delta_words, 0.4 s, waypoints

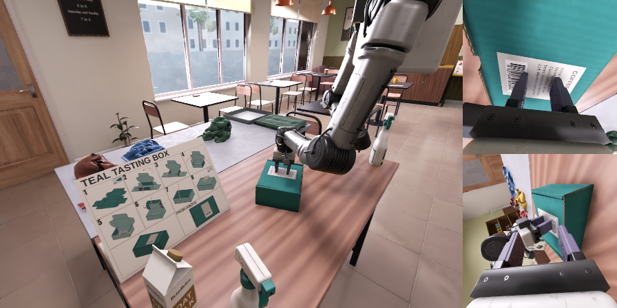R 380 427 874, -83 47 29, 44 88 -16, 60. L 225 508 859, -3 100 1, -94 -3 33, 41. Base. Camera 613, -1 44 90, 100 3 0

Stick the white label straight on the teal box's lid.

R right 0 tipaway 0 L right 22 near 8 tipaway 0 B500500500
